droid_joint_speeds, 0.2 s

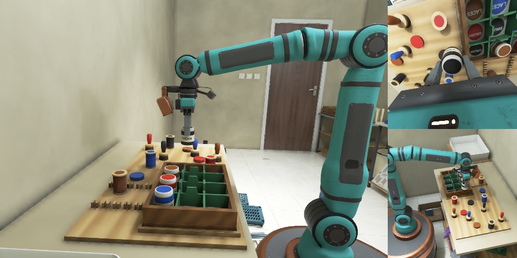R joints 16 -7 109 0 78 -9, 563 -143 181, -1 -1 -100, 12 99 -1, 49. Camera 619 707 366, -9 -97 -21, -100 9 3

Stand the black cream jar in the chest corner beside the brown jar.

[-0.39, 0.13, 0.00, 0.00, -0.13, 0.39, 0.61]
